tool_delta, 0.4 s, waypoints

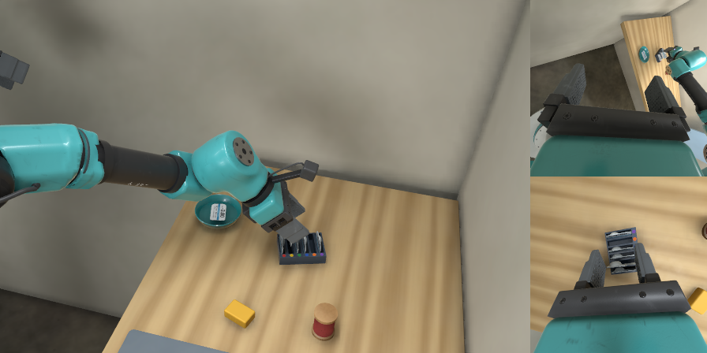R 74 678 694, 65 76 4, 7 -1 -100, 47. L -461 508 901, 78 58 23, 57 -51 -65, 94. Camera 753, 2 64 77, 100 -3 0

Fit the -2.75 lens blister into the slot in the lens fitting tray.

R499500501500500500497
